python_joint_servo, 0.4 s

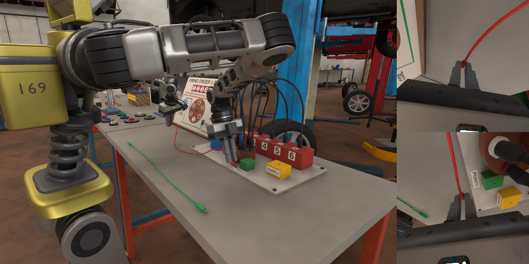R joints 99 33 -123 107 85 -79 -4, 402 -201 65, -2 -32 -95, 98 -21 5, 10. L joints 88 44 -107 84 71 -80 -41, 523 322 66, 11 34 -93, -99 -4 -13, 10. Torso joints 475. Base. Camera -126 -638 355, 64 72 -28, 75 -67 -1
right.servo_j([1.734, 0.570, -2.140, 1.860, 1.492, -1.386, -0.076])
right.gripper.move(0.010)
left.servo_j([1.528, 0.760, -1.866, 1.461, 1.234, -1.396, -0.721])
left.gripper.move(0.010)
torso.move(0.475)
base.move(0.000, 0.000, 0.000)

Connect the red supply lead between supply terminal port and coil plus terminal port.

right.servo_j([1.752, 0.955, -2.054, 1.842, 1.588, -1.135, -0.404])
right.gripper.move(0.000)
left.servo_j([1.542, 0.742, -1.762, 1.517, 1.456, -1.200, -0.533])
left.gripper.move(0.000)
torso.move(0.473)
